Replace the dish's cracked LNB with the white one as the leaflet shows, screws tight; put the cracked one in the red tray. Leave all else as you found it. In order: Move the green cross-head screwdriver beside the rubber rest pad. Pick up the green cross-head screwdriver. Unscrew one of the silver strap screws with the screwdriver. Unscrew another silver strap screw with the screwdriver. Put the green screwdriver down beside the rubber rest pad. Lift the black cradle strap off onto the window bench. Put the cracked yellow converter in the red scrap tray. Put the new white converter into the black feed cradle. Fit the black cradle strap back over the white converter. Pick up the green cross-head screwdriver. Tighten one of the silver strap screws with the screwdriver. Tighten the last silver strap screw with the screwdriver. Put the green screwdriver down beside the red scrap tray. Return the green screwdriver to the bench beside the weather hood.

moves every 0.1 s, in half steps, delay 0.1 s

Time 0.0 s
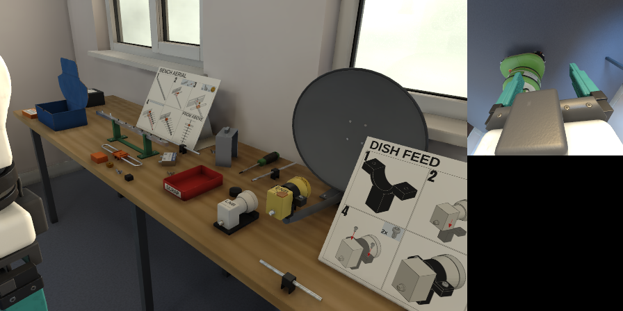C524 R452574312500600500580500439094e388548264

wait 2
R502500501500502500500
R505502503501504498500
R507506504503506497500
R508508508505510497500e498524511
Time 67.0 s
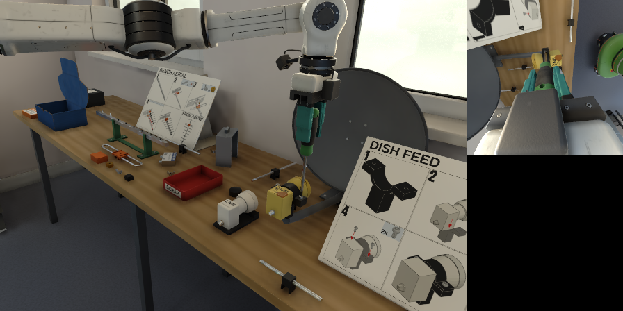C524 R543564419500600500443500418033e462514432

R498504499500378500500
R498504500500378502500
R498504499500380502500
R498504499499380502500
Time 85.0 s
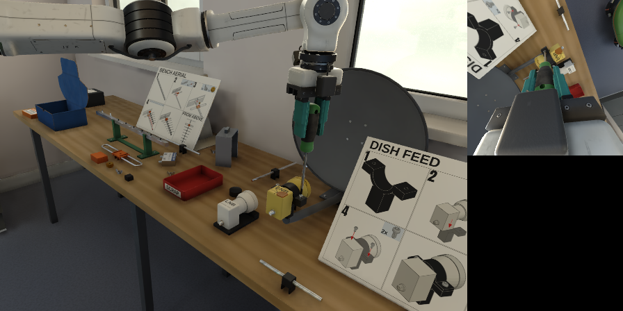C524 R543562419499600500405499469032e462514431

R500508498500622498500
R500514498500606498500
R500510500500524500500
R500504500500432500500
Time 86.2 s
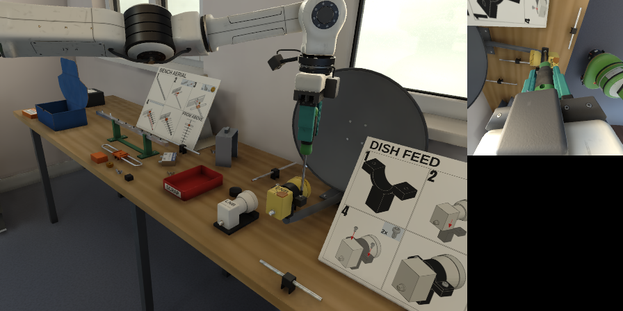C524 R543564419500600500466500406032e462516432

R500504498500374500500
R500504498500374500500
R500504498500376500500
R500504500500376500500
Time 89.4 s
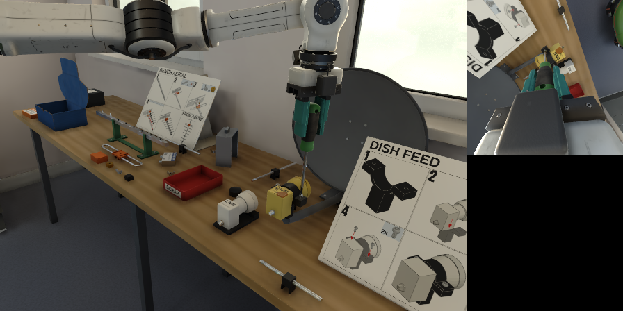C524 R543562419500600500405500469032e462514431

R500508500500622498500
R500514498500614500500
R500510498500574500500
R500506500500528500500
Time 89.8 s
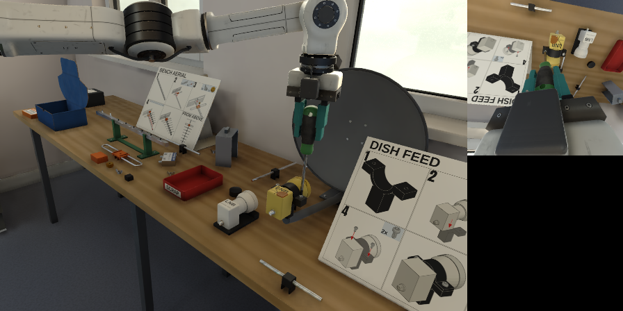C524 R543564419500600500413500549032e462515431

hold
R500504500
hold
R500504500500496500500
R500504500500458500500
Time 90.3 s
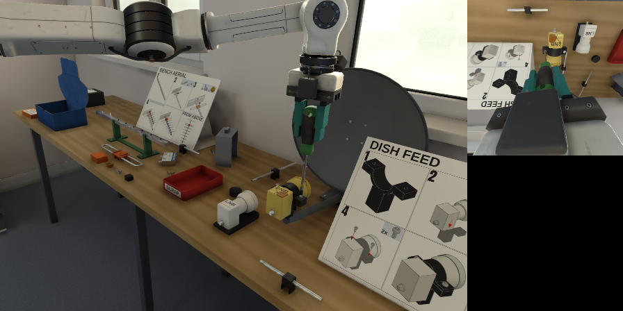C524 R543564419500600500416500554032e462515431

R498504500500410500500e499500504
R498504500500384500500
R498504500500378500500
R498504500500376500500
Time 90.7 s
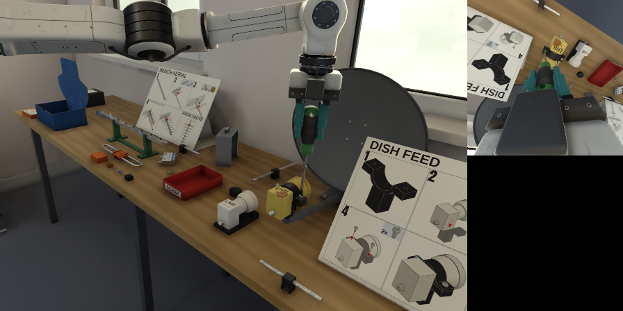C524 R543564419500600500400500505032e462515432

R498504500500374500500
R498504500498374500500
R500504500498376500500e499502502
R500504498500376500500
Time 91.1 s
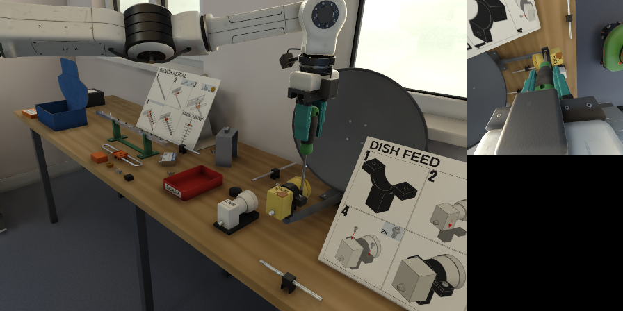C524 R543564419500600500434500425032e462516432

R500504498500374500500
R498504499500374500500
R498504500498376500500
R500504500498376500500
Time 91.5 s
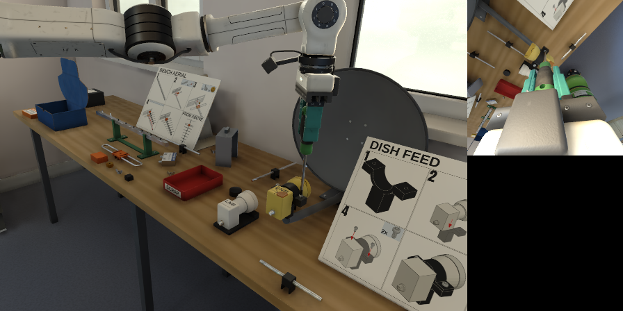C524 R543564419500600501517501402032e462516432

R500504498500374500500e500504500
R500504498500374500500
R500504500500376500500
R502504500500376500500
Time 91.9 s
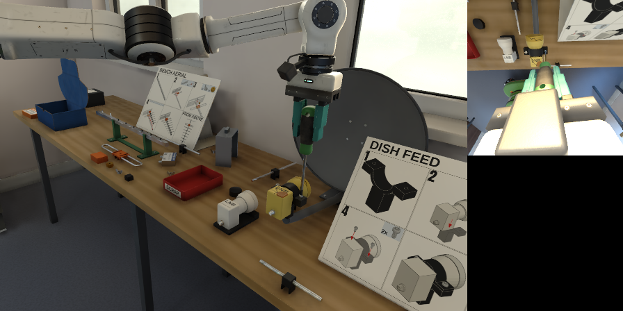C524 R543564419500600500588500452032e462517431

R501504498500374500500
R500504500500374498500e501504504
R500504500500376498500
R500504502500376500500
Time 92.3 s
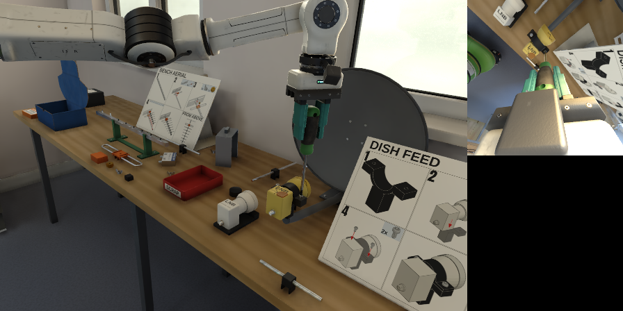C524 R543564419500600500592500539032e462518431

R502504500500380500500
R500494500500454500500
R500480500500550500500
R498478500500606498500
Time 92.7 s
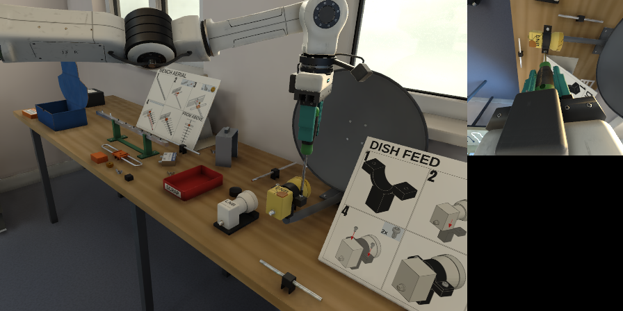C524 R543564419500600500548500588032e462518430

R498490499500620500500
R499500502500622500500e499490504
R500500500500622500500
R499498502500622500500
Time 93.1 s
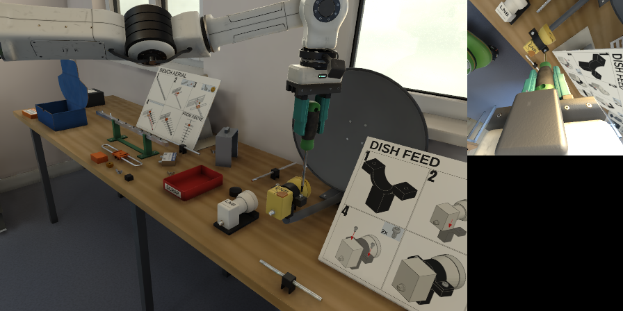C524 R543561419500600500597500524032e462516431

R498500500500622500500
R499500502500622500500
R500502502500622500500
R500500500500622500500
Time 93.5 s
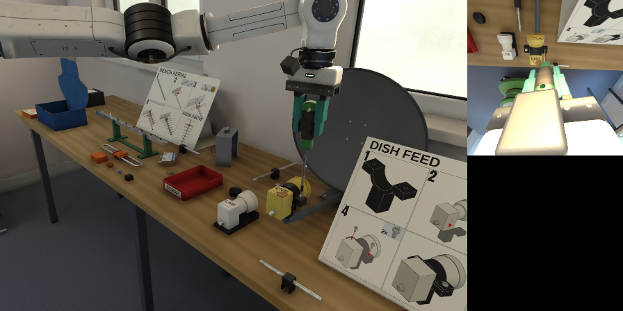C524 R543561419500600500586500449032e462516432

R500500500500622500500
R500500500500622500500e499494502
R500500500500622500500
R500500500500622500500
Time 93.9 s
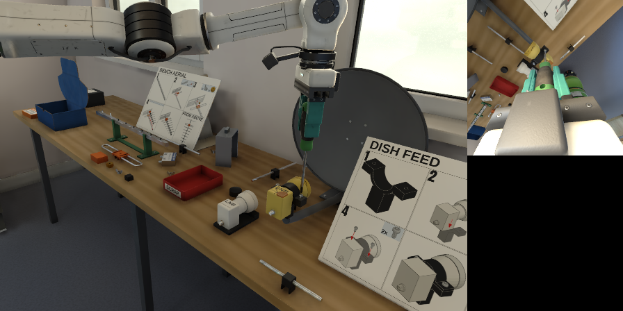C524 R543562419500600500502500400032e462515431

R502502500500622500500
R502500500500622498500
R500500500500622498500
R500500500500622500500e500492502
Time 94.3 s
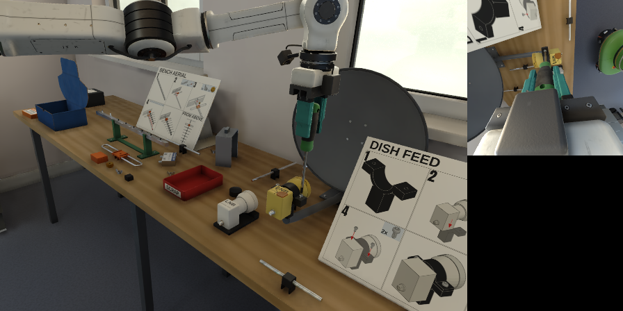C524 R543562419500600500423500436032e462514431

R501500498500622500500
R502504500500622498500
R500514498500616498500
R500512500500544500500
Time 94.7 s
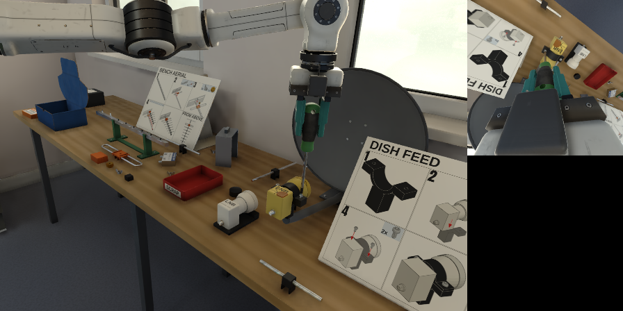C524 R543563419500600500402500520032e462514431

R500506500500450500500
R498504500500396500500
R498504500500382500500
R498504500500380500500e500500502
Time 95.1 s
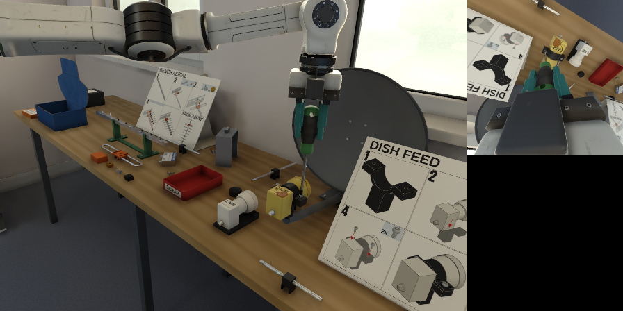C524 R543564419500600500400500507032e462515432

R500504500500382500500
R498504500498382500500
R498504500500380500500
R498504500500380500500
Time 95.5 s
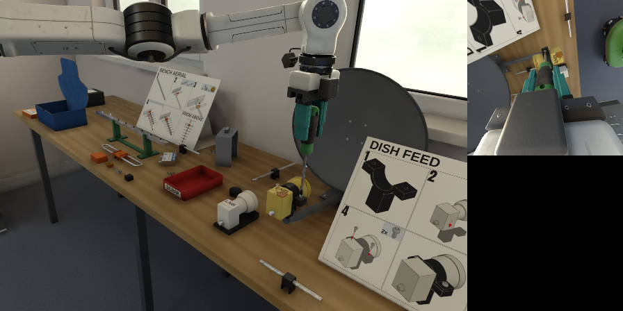C524 R543564419500600500429500430032e462515432

R500504500498380500500
R500504500498380500500
R500504498500380500500e500504500
R500504498500380500500
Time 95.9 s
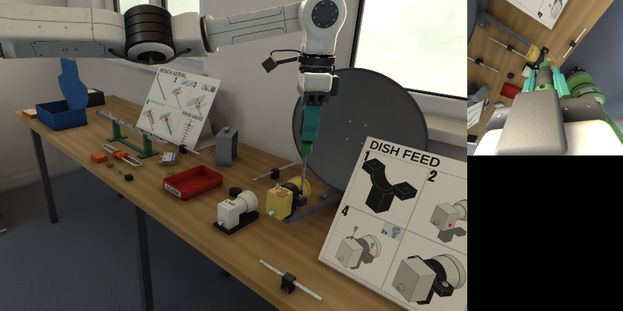C524 R543564419500600500507500400032e462516432

R500504498500380500500
R500504498500380500500
R500504498500380500500e497506503
R500504500498380499500
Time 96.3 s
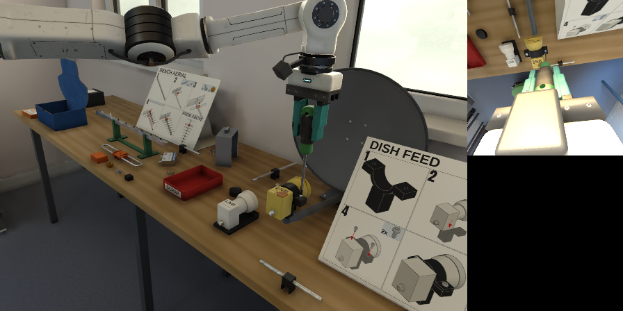C524 R543564419500600501580501440032e462517431

R500504500500380500500
R502504500500380500500
R501504498500380500500
R500504500500380498500e501500504
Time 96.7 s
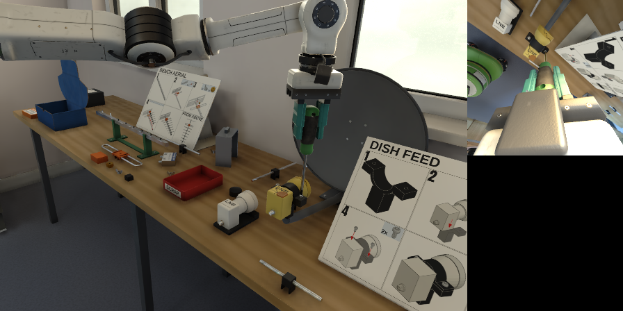C524 R543564419500600501598500522032e462518431

R500504500500384500500
R500504502500420500500
R500504502500464500500
hold
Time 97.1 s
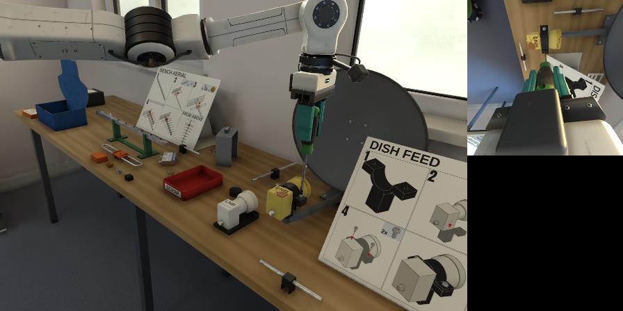C524 R543564419500600500556500583032e462517431

hold
R500490500500546500500
R498480500500594500500
R498480499500614498500
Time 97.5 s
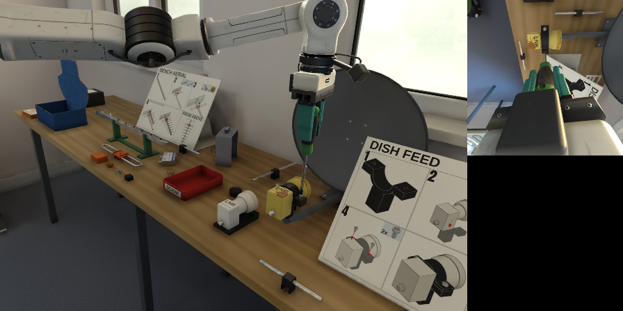C524 R543563419500600500563500577032e462517431

R498492500500616500500
R499500502500618500500
R498500500500618500500
R499500502500616500500
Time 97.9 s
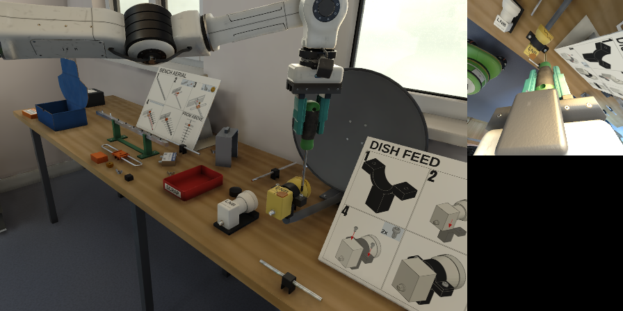C524 R543561419500600500600500503032e462516431

R500500500500616500500
R500498500500616500500e499492502
R500500502500618500500
R500500502500618500500
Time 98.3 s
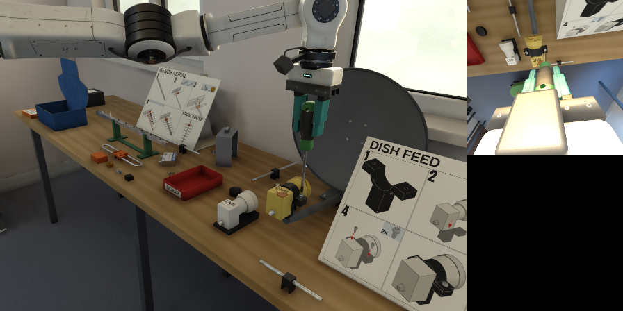C524 R543561419500600500575500434032e462516432

R500502500500616500500
R500500500500616498500
R500500500500618498500
R502500500500618500500
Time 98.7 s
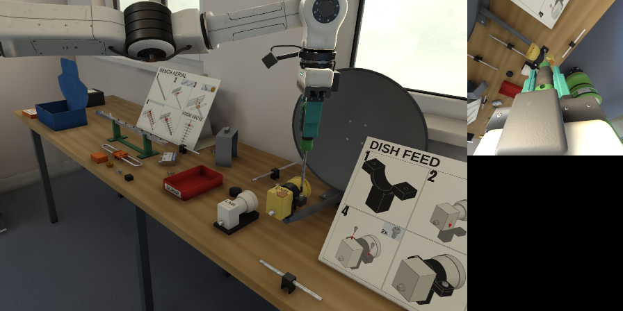C524 R543562419500600500489500401032e462515432

R502500500500616500500e501490498
R502500500500616500500
R500500502501616498500
R501500498500618498500
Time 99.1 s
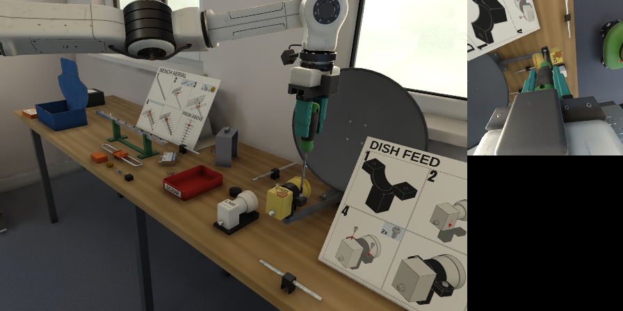C524 R543562419500600500424500435032e462514431

R500502498500618500500
R501508498500616500500
R500512498500600500500
R500510500500522500500e499498504
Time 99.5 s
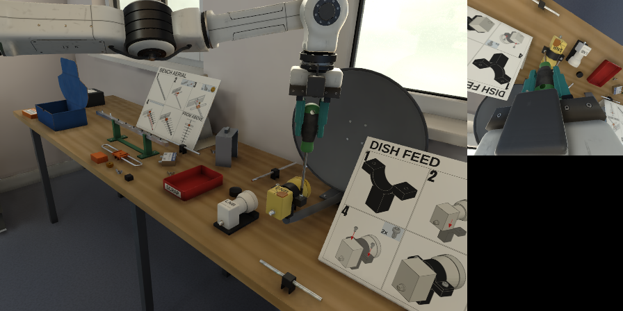C524 R543563419500600500403500526032e462514431

R498506500500436500500
R499504502500392500500
R499504502500382500500
R498504500500380500500
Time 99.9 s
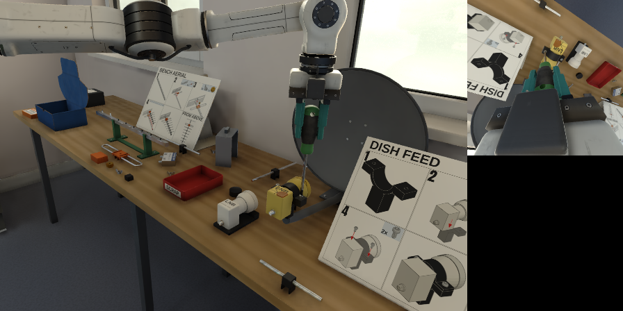C524 R543564419500600500400500503032e462514432

R498504500500380500500
R498504500500382502500
R498504500498382500500
R498504500500380500500
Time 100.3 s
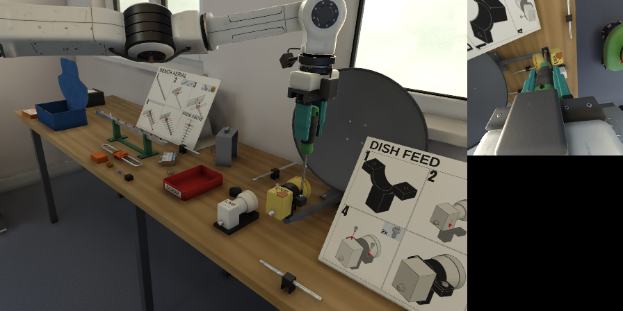C524 R543564419500600500432500426032e462515432

R498504500500380500500e499504502
R498504499500382500500
R498504499498382500500
R500504498498380500500
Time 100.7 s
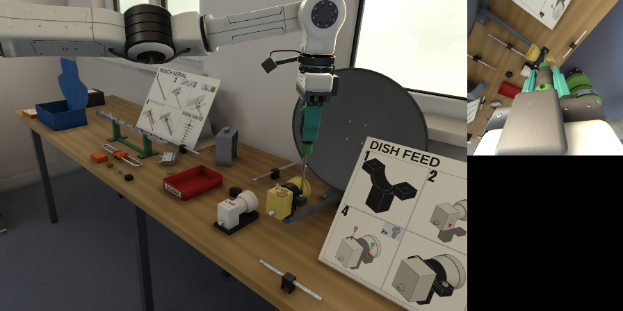C524 R543564419500600501512501401032e462516432

R500504498500380500500
R500504498500382500500e499502502
R500504498498382500500
R500504500498380500500
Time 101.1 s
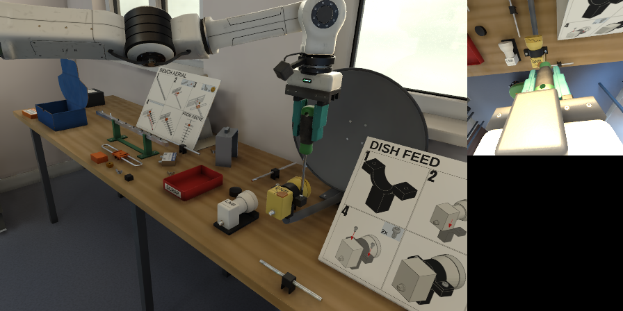C524 R543564419500600501583500444032e462517432

R500504498500380500500
R501504498500380500500
R502504500500382500500
R502504500500382500500
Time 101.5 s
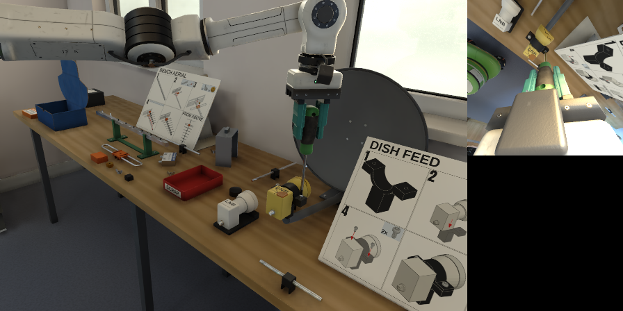C524 R543564419500600500596500527032e462518431

R500504500500388498500
R500504500500428498500e501502504
R500504502500472500500
hold
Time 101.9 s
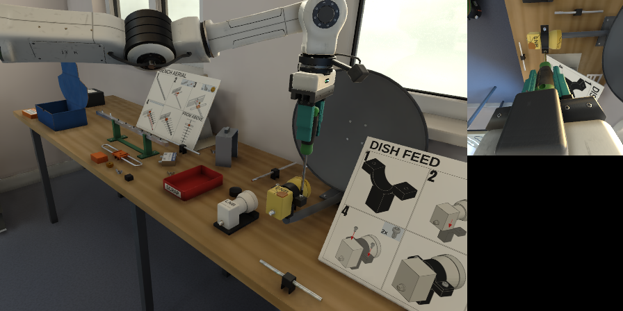C524 R543564419500600500555500583032e462518431

R500504500500498500500
R500500500
R500488500
R498474500500502500500
R493458504500516500500
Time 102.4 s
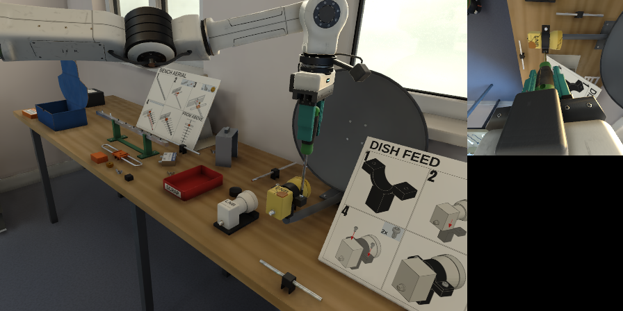C524 R543563419500600500553500585032e462517430

R485450508501532498500
R469450518503544497500
R449458529505550497500
R424472543507550496500e451518598
